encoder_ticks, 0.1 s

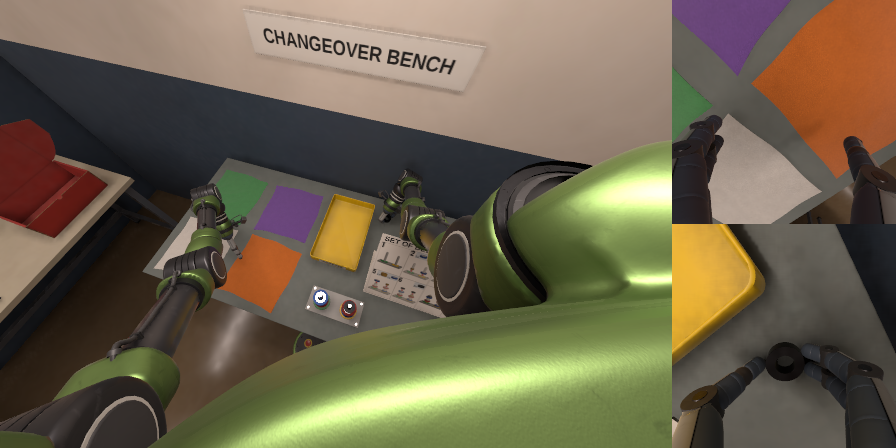R joints 34 31 36 23 -100 34, 496 -451 17, 0 -1 -100, 33 -94 1, 40, tips 0 -29 145, 12 27 147, -12 29 147. L joints 0 39 37 0 -116 0, 599 220 98, 0 0 -100, -100 0 0, 126, tips 0 75 145, 12 -74 147, -12 -74 147. Torso joints 820. Base. Head -22 62. Camera 95 -25 957, 43 -17 -88, -37 -93 0
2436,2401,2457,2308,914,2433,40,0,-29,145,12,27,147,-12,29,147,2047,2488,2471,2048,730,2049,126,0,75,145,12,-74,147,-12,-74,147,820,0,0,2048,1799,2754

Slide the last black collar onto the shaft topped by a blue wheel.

2437,2403,2451,2308,916,2431,20,0,-20,144,12,20,145,-12,22,145,2047,2489,2470,2048,730,2049,126,0,75,145,12,-74,147,-12,-74,147,820,0,0,2048,1799,2754
